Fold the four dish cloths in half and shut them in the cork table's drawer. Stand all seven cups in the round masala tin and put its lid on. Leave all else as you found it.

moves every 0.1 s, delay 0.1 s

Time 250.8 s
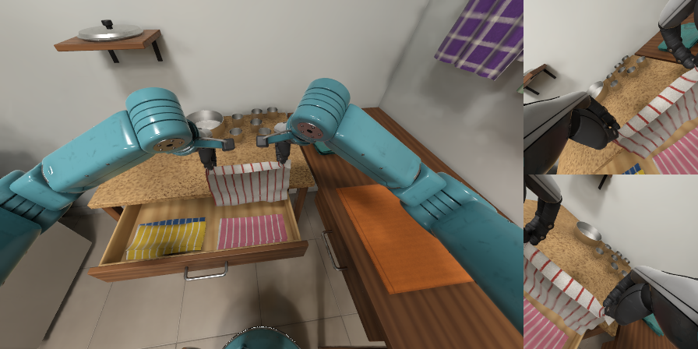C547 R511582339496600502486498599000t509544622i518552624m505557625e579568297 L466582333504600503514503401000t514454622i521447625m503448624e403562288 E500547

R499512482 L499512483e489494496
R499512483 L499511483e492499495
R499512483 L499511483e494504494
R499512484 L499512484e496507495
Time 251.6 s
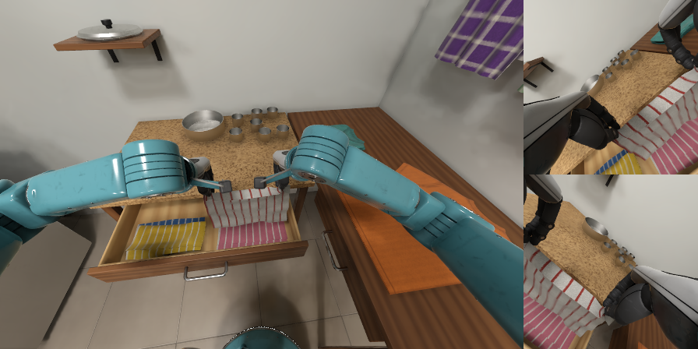C547 R510592326496600502486498599000t509544622i518552624m505557625e581576292 L466592319504600503514502401000t514454622i521447625m503448624e397563284 E500547

R500512492 L500512492
R500512492 L500511492
R500511492 L500511492
R500511492 L500512492
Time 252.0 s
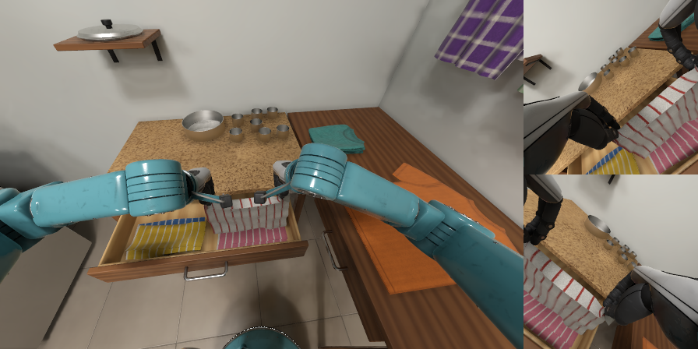C547 R511597322496600502485498599000t509544622i518552624m505557625e583579289 L466597316504600503514502401000t514454622i521447625m503448624e397566282 E500547

R500511493 L500511493
R499511494 L500510494
R500509496 L499509495
R500507497 L499507497
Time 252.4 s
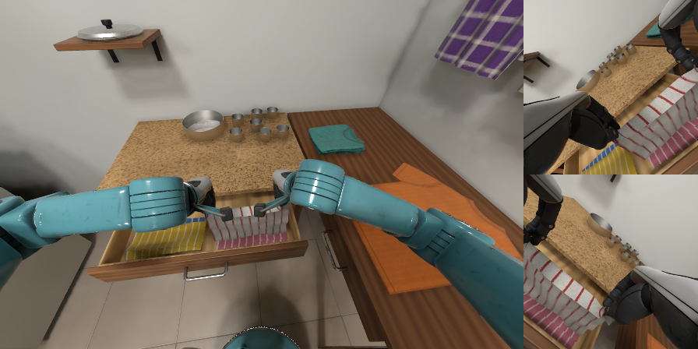C547 R510602320496600502485498599000t509544622i518552624m505557625e583582287 L466602313504600503514502401000t514454622i521447625m503448624e396569281 E500547

R500506498 L500506498
R500506499 L500506499
R500505499 L500505499
R500505499 L500504499
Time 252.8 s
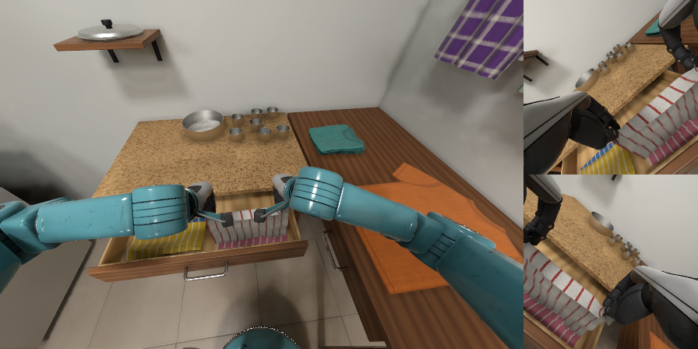C547 R511604319496600502486498599000t509544622i518552624m505557625e584583286 L466604312504600503514502401000t514454622i521447625m503448624e396570279 E500547

L500503500
hold
L500500500
hold
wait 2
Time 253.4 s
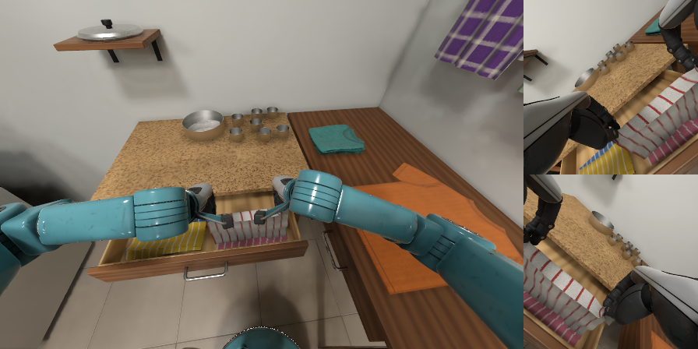C547 R511605319496600502486498599000t509544622i518552624m505557625e584584285 L466605312504600503514502401000t514454622i521447625m503448624e396571279 E500547

hold
R500504501 L500504501
R500508502 L500508501
R500510502 L499510502
R500509502 L499509503
R500509504 L500509504e498499499
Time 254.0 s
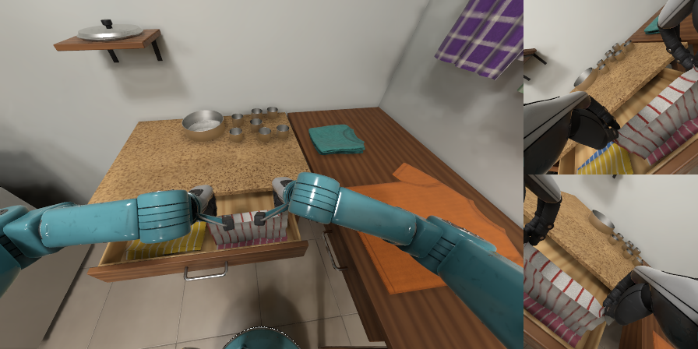C547 R510608319496600502486498599000t509544622i518552624m505557625e585585284 L466608313503600503514502401000t514454622i521447625m503448624e395572278 E500547

R500509505 L500508505
R499508506 L499508507
R499508506 L499508506
R499508507 L499509507
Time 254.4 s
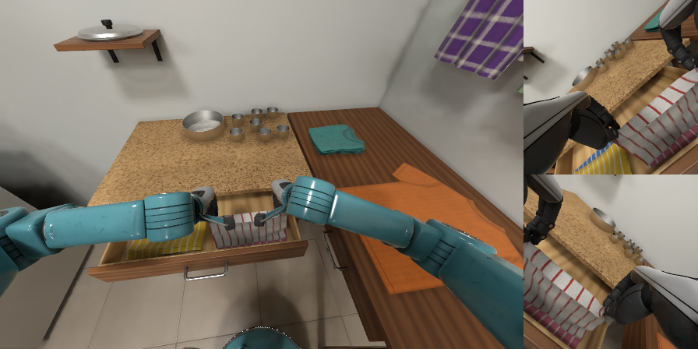C547 R510612321496600501486498599000t509544622i518552624m505557625e585586283 L465612315503600503514502401000t514454622i521447625m503448624e395572278 E500547

R499509508e501499501 L499509508
R499510509 L499510509
R499511511 L499511510501500500500
R498512512501500500500 L499512511
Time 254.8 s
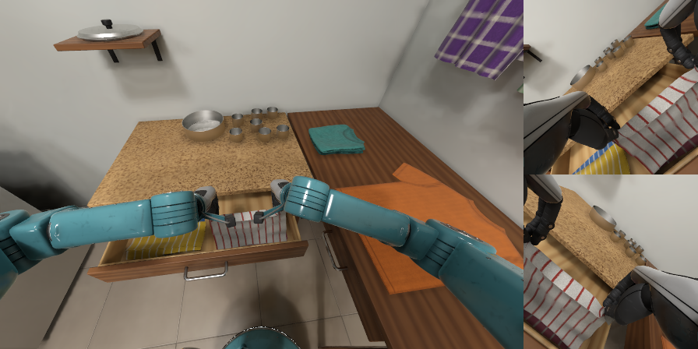C547 R510615325496600501486498599000t509544622i518552624m505557625e585586283 L465616318503600503514502401000t514454622i521447625m503448624e395573277 E500547

R498513512 L498512512
R499513512 L498512513
R499512511 L499512512501500499500
R499511510 L499512511
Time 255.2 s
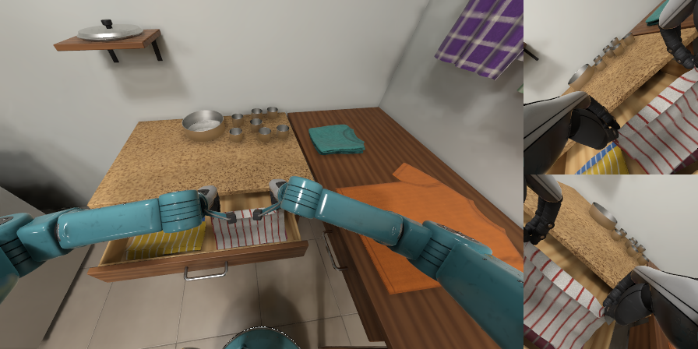C547 R509621331496600502486497599000t509544622i518552624m505557625e584587283 L464621324504600503514503401000t514454622i521447625m503448624e395575276 E500547

R498510510501500501500 L498511510
R499510510 L498510510
R499510510 L499510510
R499510510 L499510509
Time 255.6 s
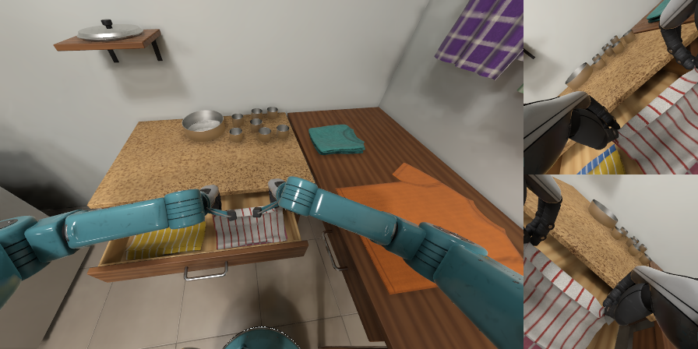C547 R508625334495600503486497599000t509544622i518552624m505557625e583588283 L464625328504600504514503401000t514454622i521447625m503448624e396576276 E500547

R499510510501500500500 L498510509501500501500
R499510509 L499510509
R499509508 L499509509e503500502
R500506505 L499506505e501498502
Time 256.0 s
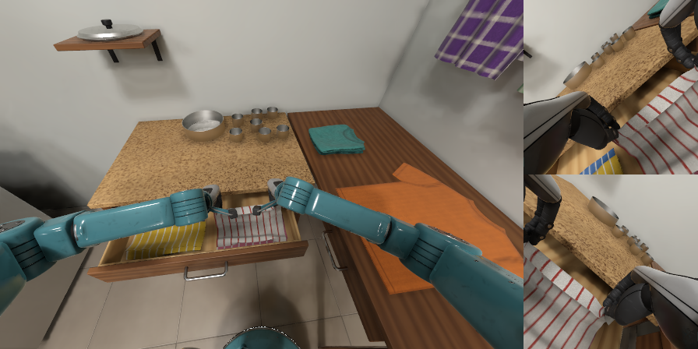C547 R508630339495600504486496599000t509544622i518552624m505557625e581588283 L463630332503600505514504401000t514454622i521447625m503448624e397577276 E500547

R500502502
L500500500
hold
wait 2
R500500503 L499500503
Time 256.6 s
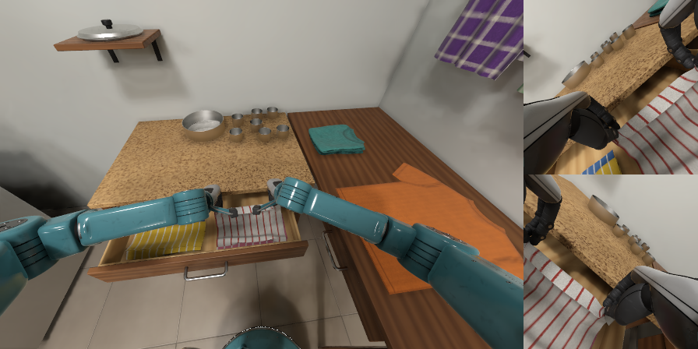C547 R508631340495600504486496599000t509544622i518552624m505557625e581589283 L463631333503600505514504401000t514454622i521447625m503448624e398576277 E500547

R499500506 L499500506
R498500507501500500500 L499500507501500500500
R499501506 L499500507
R499501506501500500500 L499501506
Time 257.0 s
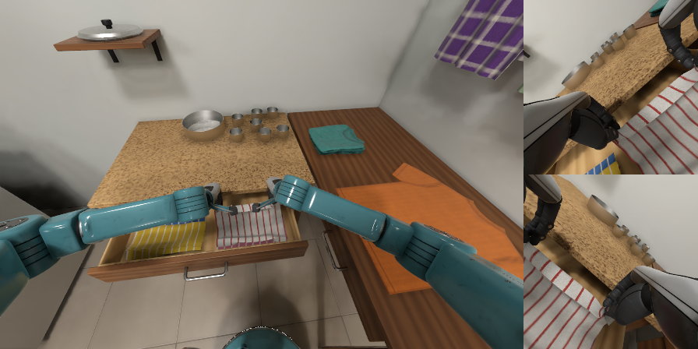C547 R507631342495600504486495599000t509544622i518552624m505557625e580588283 L462631335503600505514505401000t514454622i521447625m503448624e398576277 E500547

R499500507 L500501507501499500500
R499500507501500500500 L500500507
R499500506 L499500506501500500500
hold
